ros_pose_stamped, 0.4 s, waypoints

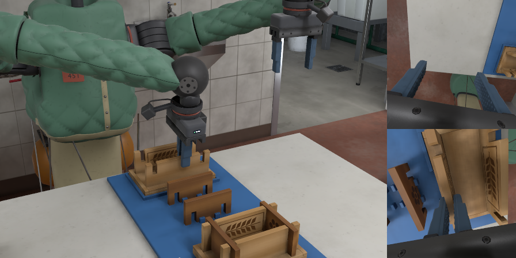R 720 137 78, -13 -1 -99, -99 -12 13, 9. L 699 418 269, 0 0 -100, 0 -100 0, 76. Camera 1665 -174 597, -86 31 -41, 34 94 0
right_pose: {position: {x: 0.7199, y: 0.1373, z: 0.0782}, orientation: {x: 0.746, y: -0.663, z: -0.042, w: 0.047}}
right_gripper: {position: 0.0091}
left_pose: {position: {x: 0.6989, y: 0.4181, z: 0.2690}, orientation: {x: -1.000, y: -0.002, z: 0.001, w: 0.000}}
left_gripper: {position: 0.0762}

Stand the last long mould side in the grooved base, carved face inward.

right_pose: {position: {x: 0.7158, y: 0.1376, z: 0.0754}, orientation: {x: 0.747, y: -0.665, z: -0.016, w: 0.015}}
right_gripper: {position: 0.0001}
left_pose: {position: {x: 0.6991, y: 0.4182, z: 0.2689}, orientation: {x: -1.000, y: -0.002, z: 0.001, w: 0.000}}
